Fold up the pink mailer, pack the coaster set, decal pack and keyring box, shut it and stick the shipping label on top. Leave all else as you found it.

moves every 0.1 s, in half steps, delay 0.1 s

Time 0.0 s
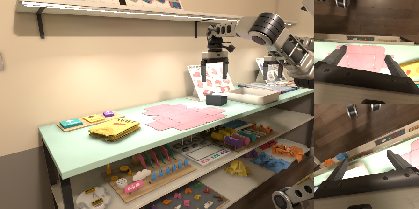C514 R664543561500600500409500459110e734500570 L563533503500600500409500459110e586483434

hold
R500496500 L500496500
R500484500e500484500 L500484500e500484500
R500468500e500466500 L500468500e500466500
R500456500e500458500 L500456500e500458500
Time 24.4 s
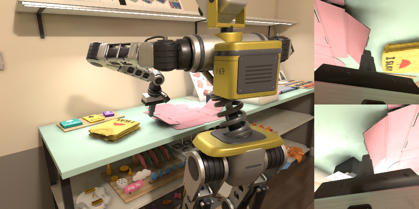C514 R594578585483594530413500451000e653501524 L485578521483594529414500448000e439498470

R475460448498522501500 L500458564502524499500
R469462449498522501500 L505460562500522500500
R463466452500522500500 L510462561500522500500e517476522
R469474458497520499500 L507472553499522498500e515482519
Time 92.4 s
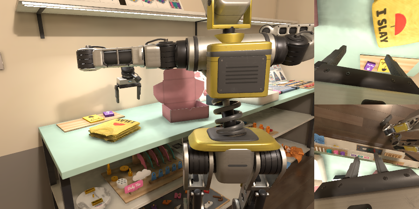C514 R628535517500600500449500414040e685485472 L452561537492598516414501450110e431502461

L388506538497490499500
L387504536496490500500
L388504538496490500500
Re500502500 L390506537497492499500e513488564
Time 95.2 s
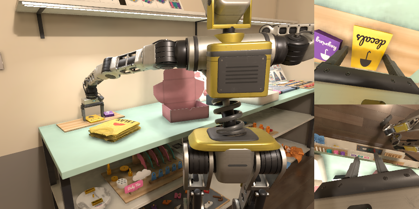C514 R628535517500600500449500414040e685485472 L398591555493599508422500438095e445513497

L500500500500500500495
hold
L500500500500500500495
hold
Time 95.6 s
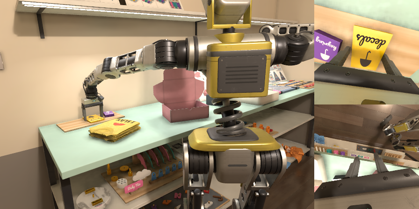C514 R628535517500600500449500414040e685485472 L398591555493599508422500438085e445513497

L500500500500500500495
hold
L500496500
L500480500
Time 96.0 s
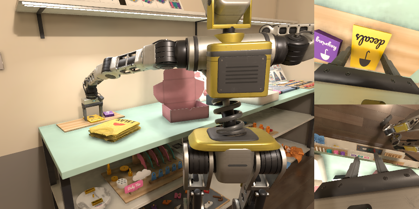C514 R628535517500600500449500414040e685485472 L398591555493599508422500438083e445513497

L500458500500500500495
L500436500
L500426500
L500450500
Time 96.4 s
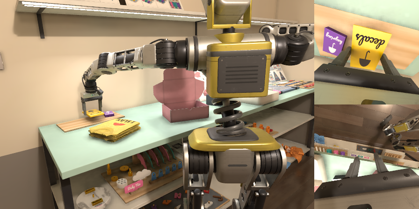C514 R628535517500600500449500414040e685485472 L398580555493599508422500438083e442508494

hold
L501500502
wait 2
L500500500
L503478498e493484488
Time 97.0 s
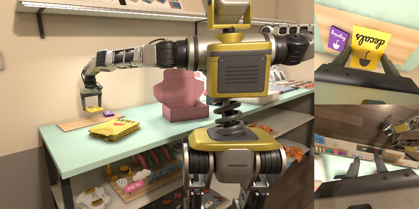C514 R628535517500600500449500414040e685485472 L398576555494599508422500438083e440505492

L513440495e480466470
L536432486500502500500e477466451
L565460477500506500500
L584486470500506500500
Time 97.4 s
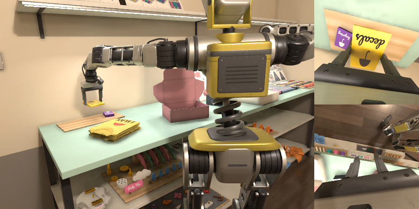C514 R628535517500600500449500414040e685485472 L402566554493599509421500438083e437500485

L597494468499508498500
L607494467499510498500
L611494465499508498500
L610494463499508498500
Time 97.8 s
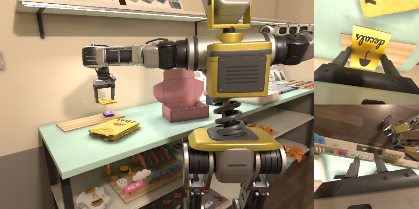C514 R628535517500600500449500414040e685485472 L423563547493599509418500443083e432500471

L610496463499510498500
L610494463499510498500
L610494463499508498500
L611494465499508498500
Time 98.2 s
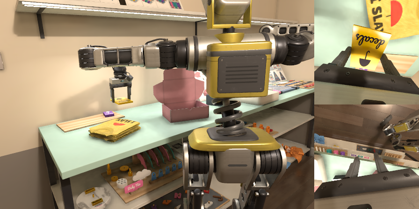C514 R628535517500600500449500414040e685485472 L448562539494599510414500449083e431501465

L609496466497510499500
L610496472497510499500
L611498490499510498500
Re500500500 L609500509499510498500e523478586
